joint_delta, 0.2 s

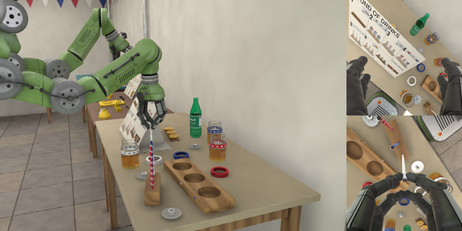R joints -19 7 49 62 121 149 -3, 538 -32 245, 5 7 -100, -78 63 0, 3, tips 19 -8 147, 18 10 147, -18 6 145, -18 -6 145. L joints 24 -8 75 72 133 137 -119, 551 382 415, 51 13 -85, 63 -73 26, 126, tips 18 74 147, 18 -74 147, -18 -74 147, -18 74 147. Torso joints 834. Base. Camera 274 -1036 543, 31 92 -25, 95 -33 -1

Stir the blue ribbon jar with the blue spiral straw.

R499499501501499501500497t500506497i499490496m500494497r500506497 Lr500500500 B500500500
